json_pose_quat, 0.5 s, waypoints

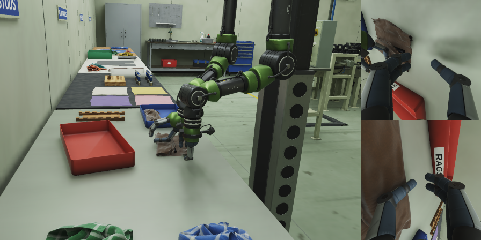R 456 3 862, 83 0 -56, 56 0 83, 17, tips 0 -18 146, 12 17 147, -12 17 146. L 369 203 874, 0 -59 -81, 0 81 -59, 40, tips 0 29 146, 12 -28 147, -12 -28 147. Base. Camera 637 1257 1316, -22 -93 -29, -98 21 4
{"right": {"position": [0.456, 0.003, 0.862], "rotation": [0.333, 0.623, 0.624, 0.334], "gripper": 0.017, "thumb": [0.000, -0.018, 0.146], "index": [0.012, 0.017, 0.147], "middle": [-0.012, 0.017, 0.146]}, "left": {"position": [0.369, 0.203, 0.874], "rotation": [0.001, -0.003, -0.951, 0.308], "gripper": 0.040, "thumb": [0.000, 0.029, 0.146], "index": [0.012, -0.028, 0.147], "middle": [-0.012, -0.028, 0.147]}, "base": [0.000, 0.000, 0.000]}

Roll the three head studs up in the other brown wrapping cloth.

{"right": {"position": [0.449, 0.002, 0.884], "rotation": [0.307, 0.640, 0.635, 0.305], "gripper": 0.021, "thumb": [0.000, -0.020, 0.146], "index": [0.012, 0.018, 0.147], "middle": [-0.012, 0.018, 0.146]}}
